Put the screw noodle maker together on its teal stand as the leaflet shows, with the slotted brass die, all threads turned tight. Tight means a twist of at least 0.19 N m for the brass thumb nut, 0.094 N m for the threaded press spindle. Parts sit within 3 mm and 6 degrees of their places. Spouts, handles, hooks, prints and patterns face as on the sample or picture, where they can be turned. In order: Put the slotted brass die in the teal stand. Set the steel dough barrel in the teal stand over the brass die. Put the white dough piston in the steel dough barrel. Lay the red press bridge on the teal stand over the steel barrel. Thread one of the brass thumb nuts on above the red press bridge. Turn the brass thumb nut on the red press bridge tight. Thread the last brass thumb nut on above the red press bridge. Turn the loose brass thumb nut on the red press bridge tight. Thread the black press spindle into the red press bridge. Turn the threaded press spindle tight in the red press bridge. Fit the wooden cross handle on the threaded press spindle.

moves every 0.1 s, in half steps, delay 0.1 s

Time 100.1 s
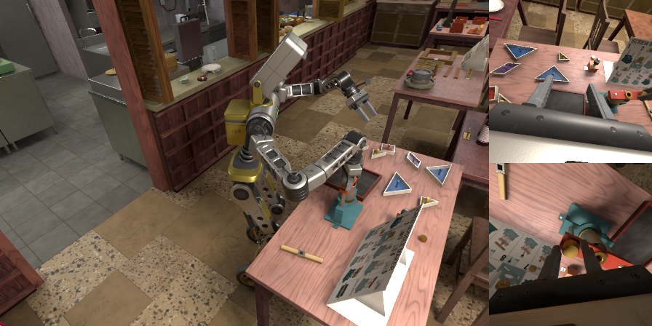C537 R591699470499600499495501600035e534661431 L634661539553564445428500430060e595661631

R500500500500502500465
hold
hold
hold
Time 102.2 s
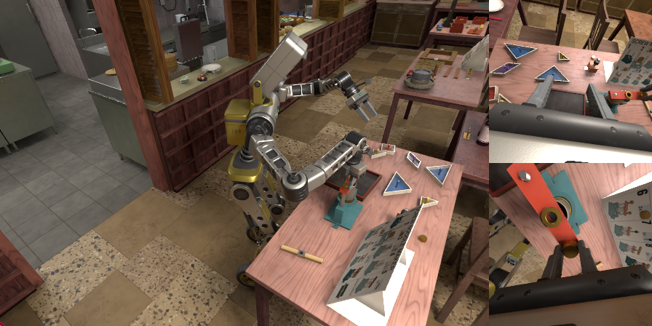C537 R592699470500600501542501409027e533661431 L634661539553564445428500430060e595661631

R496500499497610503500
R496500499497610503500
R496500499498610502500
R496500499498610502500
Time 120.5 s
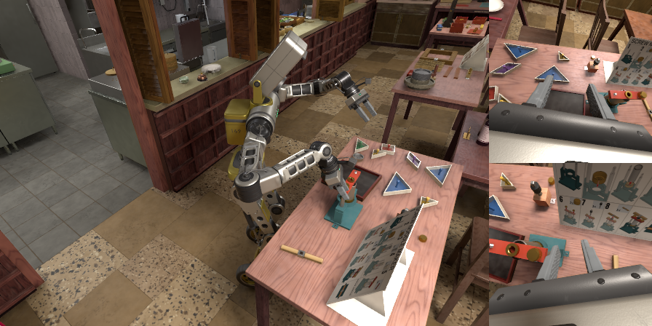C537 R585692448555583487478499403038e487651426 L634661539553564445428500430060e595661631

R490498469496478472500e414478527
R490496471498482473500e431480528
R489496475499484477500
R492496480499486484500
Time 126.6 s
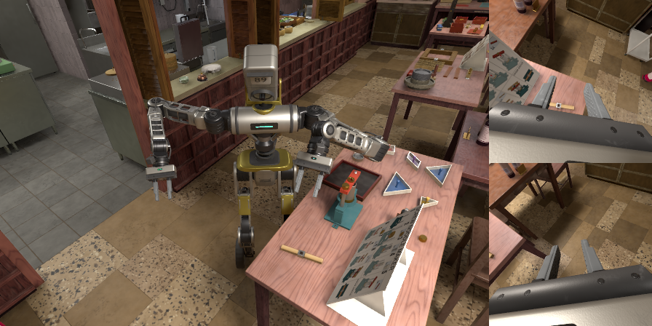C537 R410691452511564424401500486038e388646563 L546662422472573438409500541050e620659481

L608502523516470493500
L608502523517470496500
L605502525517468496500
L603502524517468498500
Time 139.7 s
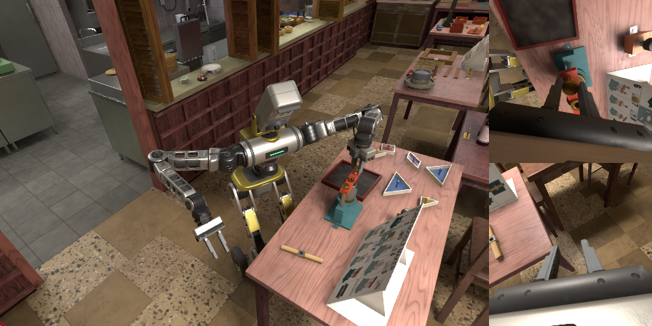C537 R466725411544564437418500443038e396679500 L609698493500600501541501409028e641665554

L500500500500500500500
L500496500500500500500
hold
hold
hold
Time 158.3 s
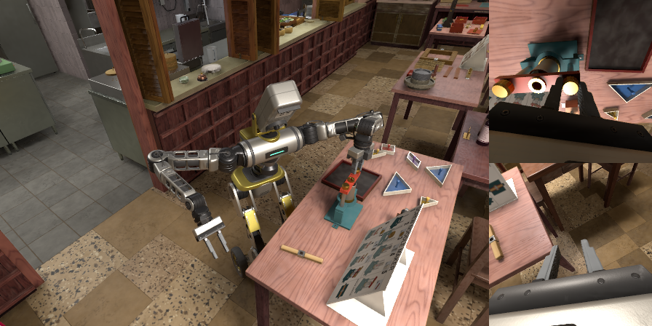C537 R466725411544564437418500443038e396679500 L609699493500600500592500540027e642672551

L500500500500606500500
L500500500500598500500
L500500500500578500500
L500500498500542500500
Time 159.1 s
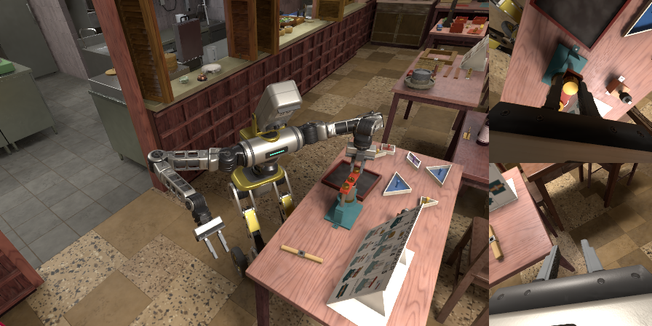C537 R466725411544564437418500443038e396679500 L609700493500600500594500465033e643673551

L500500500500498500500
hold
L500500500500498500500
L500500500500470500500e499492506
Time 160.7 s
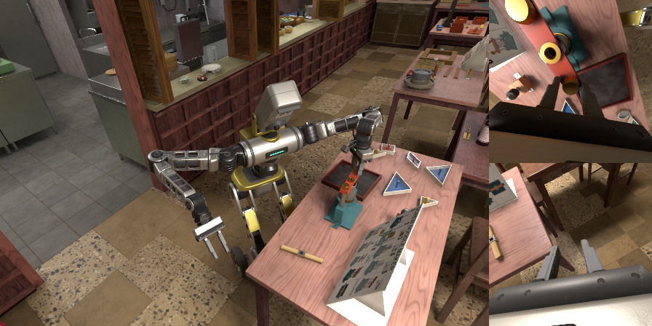C537 R466725411544564437418500443038e396679500 L609699493500600500463500593036e641667554

L500500500500390500500
L500500500500390500500
L500500500500390500500
L500500500500388500500e495486505
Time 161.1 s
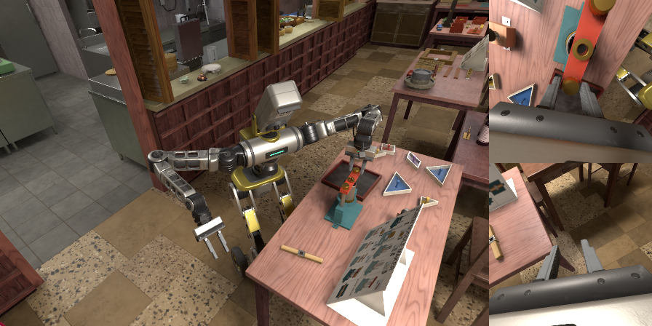C537 R466725411544564437418500443038e396679500 L609700493500600500406500535036e641665555

L500500500500388500500
L500500500500390500500
L500500500500390500500
L500500500500390500500e495486505
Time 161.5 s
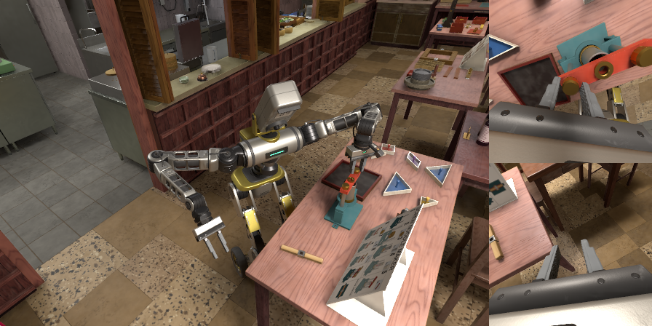C537 R466725411544564437418500442038e396679500 L609700493500600500411500454036e640663556

L500500500500390500500
L500500500500388500500
L500500500500388500500
L500500500500390500500e493484505
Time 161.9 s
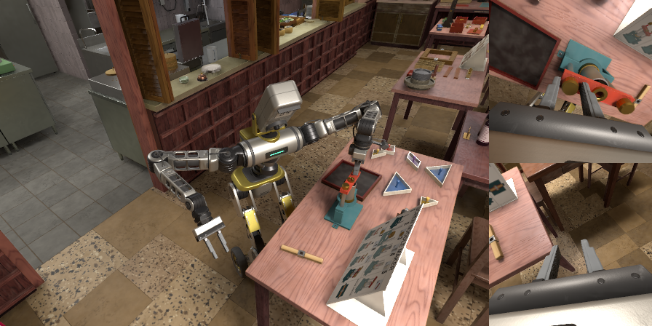C537 R466725411544564437418500443038e396679500 L609700493500600500475500403036e639661557

L500500500500390500500
L500498500500396500500
L500500500500408500500
L500500500500440500500
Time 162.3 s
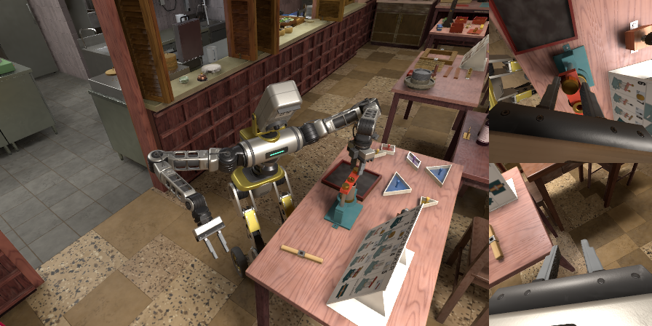C537 R466725411544564437418500443038e396679500 L609699493500600500550500413036e638658558

L500500500
L500500500500496500500
L500500500500500500464
hold
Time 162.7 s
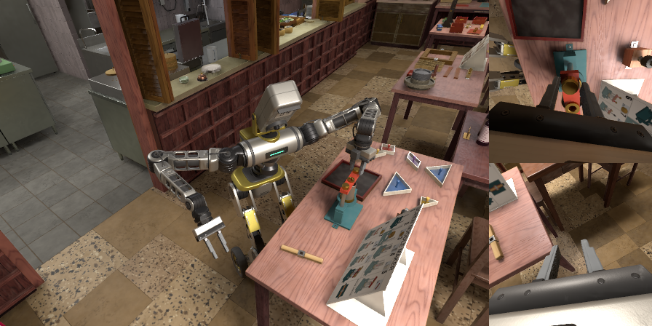C537 R466725411544564437418500443038e396679500 L609699493500600500559500419034e638658558

hold
hold
L500500498500502500500
L500500498500530500500e500498500
L500500498500566500500
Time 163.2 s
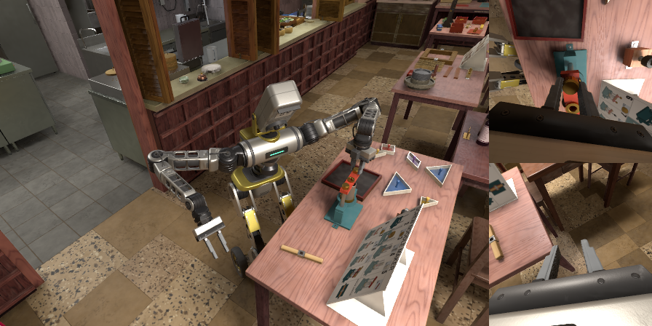C537 R466725411544564437418500443038e396679500 L609699493500600500556500417027e638658558

L500500498500592500500
L500500498500606500500
L500500498500610500500e503508497
L500500498500612500500
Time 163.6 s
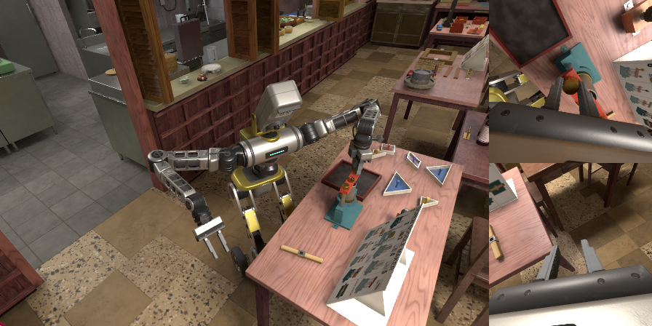C537 R466725411544564437418500443038e396679500 L609700493500600500479500402027e639660557

L500500498500612500500
L500500498500612500500
L500500498500612500500e503506497
L500500498500612500500
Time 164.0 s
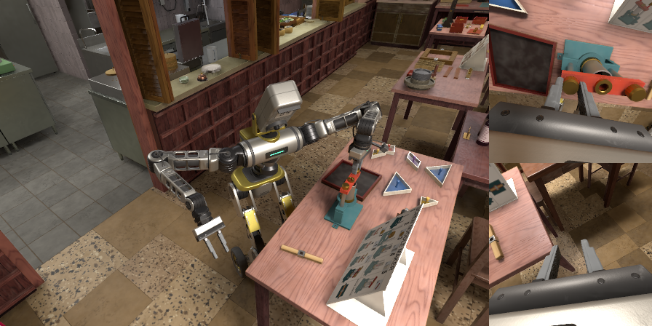C537 R466725411544564437418500442038e396679500 L609700493500600500419500441027e640662556

L500500498500612500500
L500500498500612500500
L500500498498612500500e503510497
L500500498498614500500
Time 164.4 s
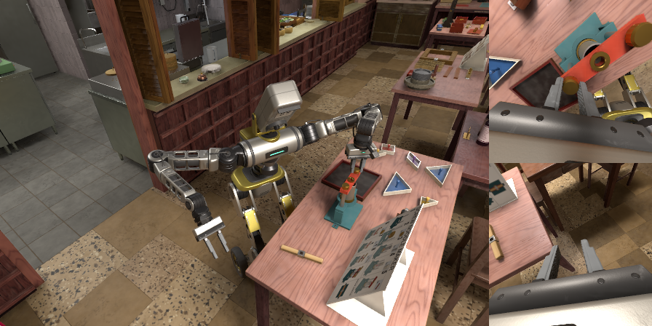C537 R466725411544564437418500443038e396679500 L609700493500600500402500520027e641665555

L500500498500612500500
L500500498500610500500e501506494
L500500498498612500500
L500500498500612500500
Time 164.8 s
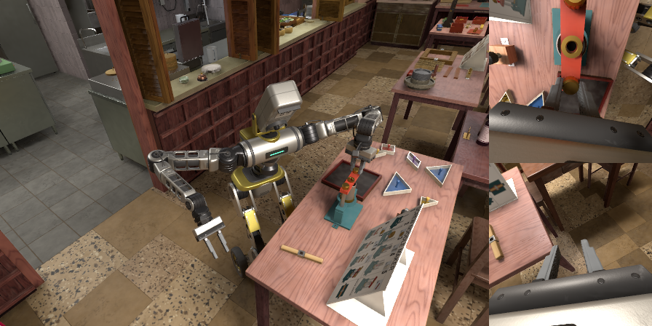C537 R466725411544564437418500443038e396679500 L609700493500600500450500587027e641667554

L500500498500610500500e501506494
L500500498500610500500
L500500498500612500500
L500500498500612500500e502506498
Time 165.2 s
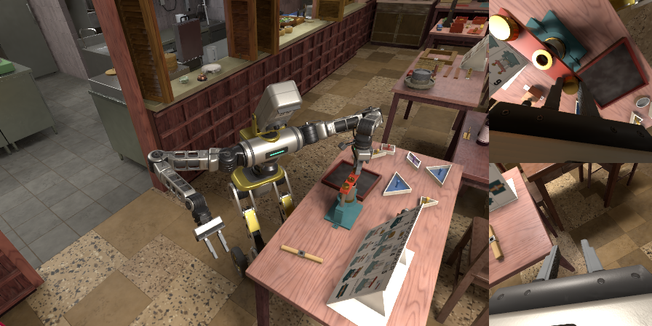C537 R466725411544564437418500443038e396679500 L609700493500600500531500595027e642669553

L500500498500610500500
L500500498500610500500
L500500500500610500500
L500500500500610500500e501506496
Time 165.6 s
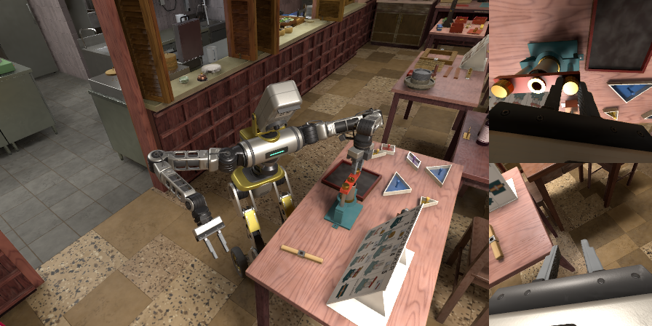C537 R466725411544564437418500443038e396679500 L609700493500600500591500541027e642671552

L500500500500604500500
L500500500500592500500
L500500500500560500500
L500500498500524500500
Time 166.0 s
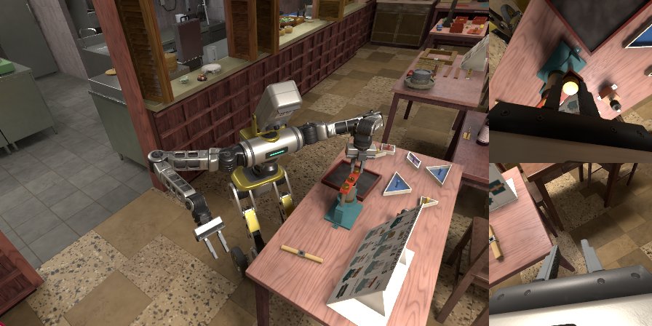C537 R466725411544564437418500443038e396679500 L609700493500600500595500468027e643672551

hold
hold
L500500500500500500510
L500500500500500500509
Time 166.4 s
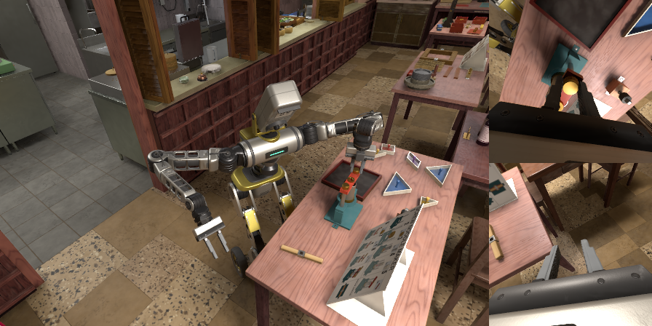C537 R466725411544564437418500443038e396679500 L609700493500600500594500465028e643672551

hold
hold
L500500500500484500500
L500500500500450500500e499494504
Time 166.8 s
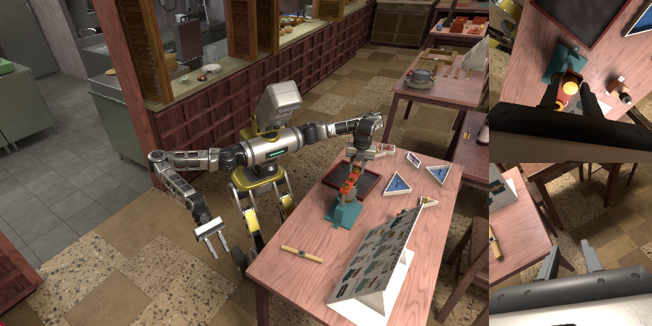C537 R466725411544564437418500443038e396679500 L609700493500600500594500467036e643672551

L500500500500420500500
L500500500500402500500
L500500500500392500500e498488508
L500500500500390500500
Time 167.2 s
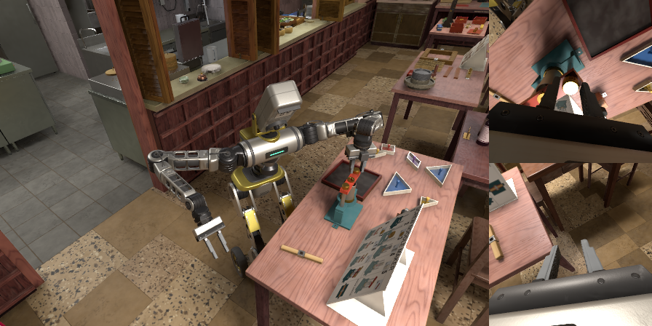C537 R466725411544564437418500443038e396679500 L609700493500600500596500528036e642670552

L500500500500390500500
L500500500500390500500
L500500500498388500500e496488507
L500500500498388500500
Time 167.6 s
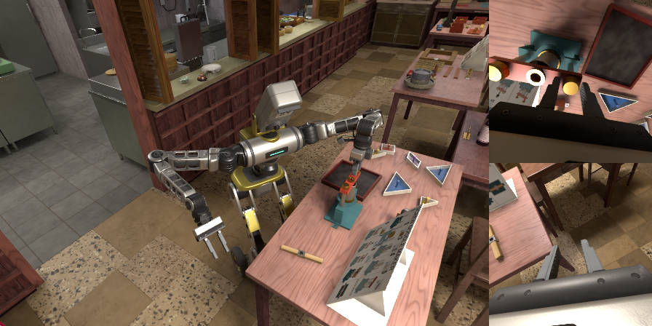C537 R466725411544564437418500443038e396679500 L609700493501600500544499590036e642668553

L500500500500390502500
L500500498500390502500
L500500500500388500500e497488505
L500500500500388500500
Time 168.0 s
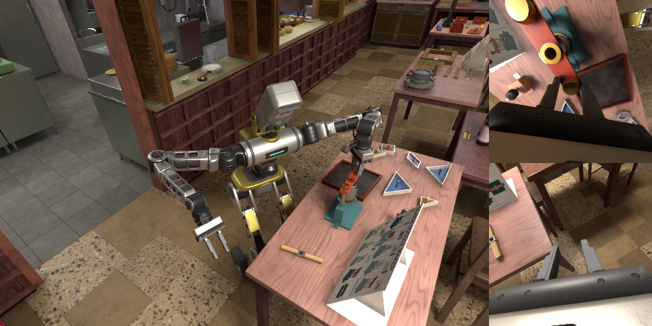C537 R466725411544564437418500443038e396679500 L609700493500600500462500593036e641667554

L500500500500390500500
L500500500500390500500e497488505
L500500500500390500500
L500500500500390500500
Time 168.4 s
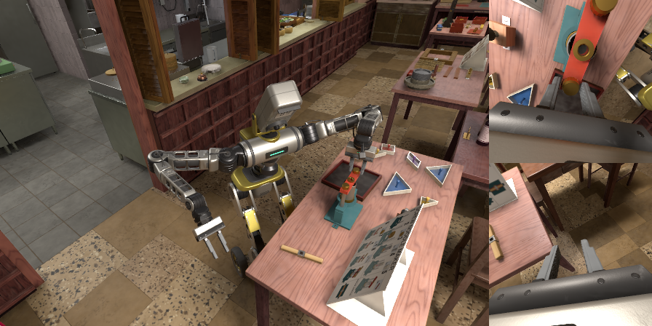C537 R466725411544564437418500443038e396679500 L609700493500600500406500534036e641664555

L500500500500388500500
L500500500500388500500e494486507
L500500500500390500500
L500498500500390500500
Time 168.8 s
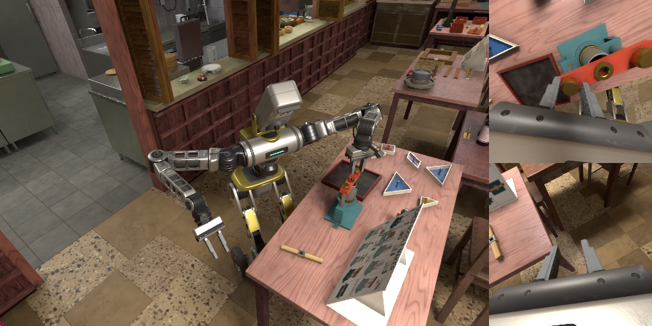C537 R466725411544564437418500443038e396679500 L609700493500600500412500453036e640662556

L500500500500388500500
L500500500500388500500e494486507
L500500500500390500500
L500500500500390500500
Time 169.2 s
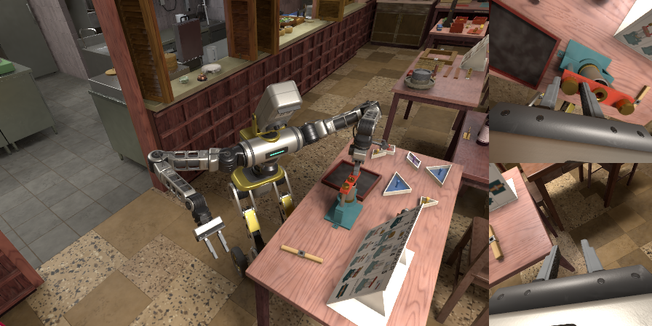C537 R466725411544564437418500442038e396679500 L609700493500600500476500403036e639660557

L500500500500392500500
L500500500500402500500e495486505
L500500500500422500500
L500500500500458500500
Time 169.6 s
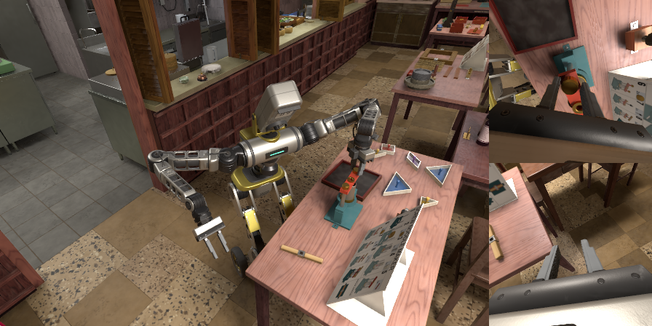C537 R466725411544564437418500443038e396679500 L609700493500600500550500413036e638658558

hold
hold
L500500500500502500464
hold
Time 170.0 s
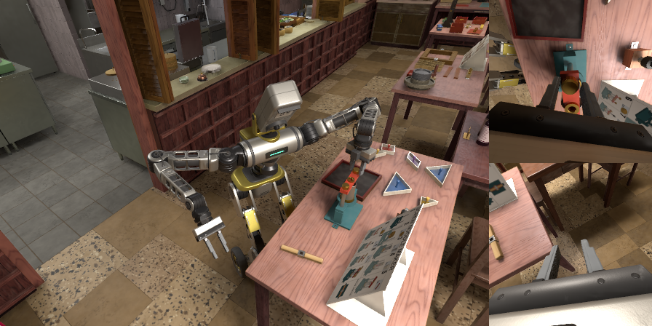C537 R466725411544564437418500443038e396679500 L609700493500600500559500419036e638658558

hold
hold
L500500498498514500500
L500500498500546500500
